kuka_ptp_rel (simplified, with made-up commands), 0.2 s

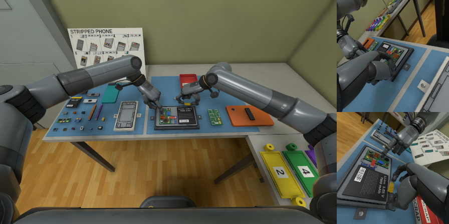R joints 49 56 -51 104 87 -58 -24, 570 -100 848, -1 1 -100, 30 95 0, 21, tips 17 20 108, 26 71 109, 6 45 64, -13 42 56. L joints 68 50 -68 88 115 -70 -70, 556 81 840, 2 3 -100, 38 92 3, 0, tips 35 -77 95, 30 -110 120, 6 -40 65, -13 -38 59. Torso joints 589. Base. Head 0 52. Camera 124 -1 1338, 62 0 -78, -1 -100 0

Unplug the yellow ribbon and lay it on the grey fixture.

R: PTP_REL {A1 0.40, A2 -1.54, A3 0.12, A4 -7.58, A5 1.15, A6 0.21, A7 -3.78}
R: GRIP(5.8)
